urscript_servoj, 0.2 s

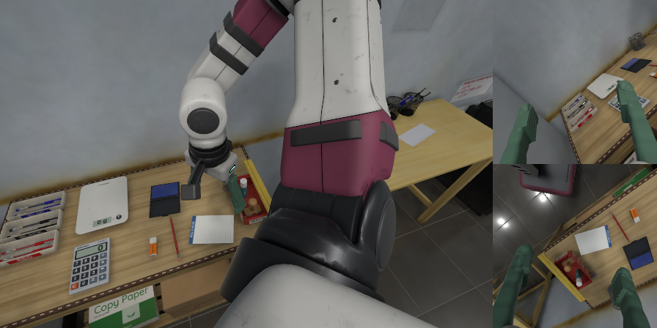R joints -28 135 129 -70 41 -52, 266 -311 362, 0 0 -100, 100 -10 0, 100. L joints 30 29 70 108 -66 83, 582 173 313, 44 -89 -7, -85 -40 -35, 100. Torso joints 888. Camera 84 -72 776, 29 -61 -74, -90 -43 0
servoj([-0.4824, 2.3538, 2.2564, -1.2158, 0.7134, -0.9028]) # right
rq_move(0) # right
servoj([0.5173, 0.4984, 1.2216, 1.8864, -1.1463, 1.4497]) # left
rq_move(0) # left
set_torso([0.888])

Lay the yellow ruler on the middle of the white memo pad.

servoj([-0.4798, 2.3493, 2.2605, -1.2210, 0.7164, -0.4526]) # right
